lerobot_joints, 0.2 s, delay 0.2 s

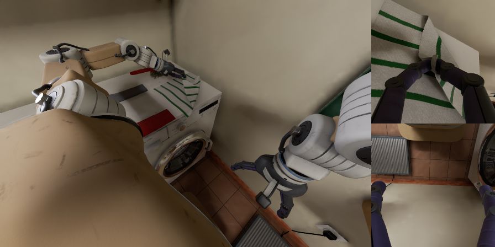R joints 111 -12 -90 97 -84 17 110, 283 14 46, 0 0 -100, 0 100 0, 126, tips 0 -74 146, 0 74 147. L joints 121 98 -119 91 -37 11 -156, 464 590 67, 80 -15 -58, 20 -85 49, 0, tips 0 7 147, 0 -7 148. Torso joints 412. Camera 77 65 427, 40 51 -76, 79 -61 0
{"right_j1.pos": 111.2, "right_j2.pos": -11.9, "right_j3.pos": -90.2, "right_j4.pos": 96.7, "right_j5.pos": -83.8, "right_j6.pos": 17.3, "right_j7.pos": 109.5, "right_grip.pos": 100, "right_thumb_x.pos": 0.0, "right_thumb_y.pos": -74.4, "right_thumb_z.pos": 146.1, "right_index_x.pos": 0.0, "right_index_y.pos": 73.6, "right_index_z.pos": 146.7, "left_j1.pos": 121.2, "left_j2.pos": 97.8, "left_j3.pos": -119.0, "left_j4.pos": 91.1, "left_j5.pos": -36.7, "left_j6.pos": 11.2, "left_j7.pos": -155.6, "left_grip.pos": 0, "left_thumb_x.pos": 0.0, "left_thumb_y.pos": 7.0, "left_thumb_z.pos": 147.4, "left_index_x.pos": 0.0, "left_index_y.pos": -7.0, "left_index_z.pos": 148.1, "t1.pos": 411.7}

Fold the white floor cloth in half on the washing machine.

{"right_j1.pos": 111.1, "right_j2.pos": -11.9, "right_j3.pos": -90.2, "right_j4.pos": 96.7, "right_j5.pos": -83.8, "right_j6.pos": 17.3, "right_j7.pos": 109.5, "right_grip.pos": 100, "right_thumb_x.pos": 0.0, "right_thumb_y.pos": -74.4, "right_thumb_z.pos": 146.1, "right_index_x.pos": 0.0, "right_index_y.pos": 73.6, "right_index_z.pos": 146.7, "left_j1.pos": 118.1, "left_j2.pos": 98.5, "left_j3.pos": -118.7, "left_j4.pos": 79.2, "left_j5.pos": -34.6, "left_j6.pos": 21.2, "left_j7.pos": -158.7, "left_grip.pos": 0, "left_thumb_x.pos": 0.0, "left_thumb_y.pos": -10.4, "left_thumb_z.pos": 138.5, "left_index_x.pos": 0.0, "left_index_y.pos": 17.4, "left_index_z.pos": 135.2, "t1.pos": 411.7}
